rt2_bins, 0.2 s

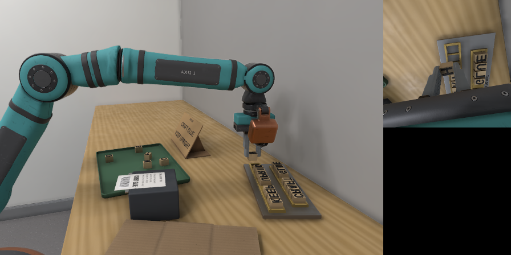R 886 -313 891, 0 0 -100, 92 -39 0, 25. Base. Camera 376 -931 1191, 43 86 -27, 89 -45 -2

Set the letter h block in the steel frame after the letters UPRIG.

0 135 126 126 128 127 117 255 128 128 128
